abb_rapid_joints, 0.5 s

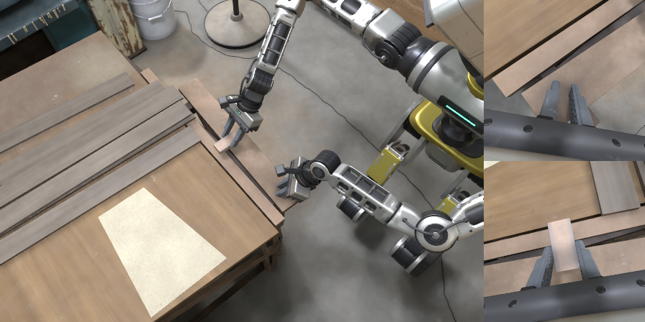R joints -7 98 -22 113 58 -32 -133, 426 -449 56, 56 -4 -83, -6 -100 1, 34. L joints 57 -15 -81 70 -142 67 32, 417 -237 14, 32 -40 -86, -78 -62 0, 16. Torso joints 336. Camera 795 121 1133, -28 -40 -87, -75 65 -5
T_ROB_R: MoveAbsJ [-6.6,98.4,-22.4,112.9,58.0,-32.1,-133.3], vmax, fine, tool0;
T_ROB_R: g_MoveTo 33.7;
T_ROB_L: MoveAbsJ [56.7,-14.9,-81.1,69.5,-142.0,67.4,31.8], vmax, fine, tool0;
T_ROB_L: g_MoveTo 16.0;
Set_torso [335.8];

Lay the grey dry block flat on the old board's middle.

T_ROB_R: MoveAbsJ [-2.0,104.2,-37.4,114.1,48.4,-21.7,-121.5], vmax, fine, tool0;
T_ROB_R: g_MoveTo 0.0;
T_ROB_L: MoveAbsJ [56.5,-15.1,-81.3,68.9,-141.9,67.1,31.6], vmax, fine, tool0;
T_ROB_L: g_MoveTo 16.1;
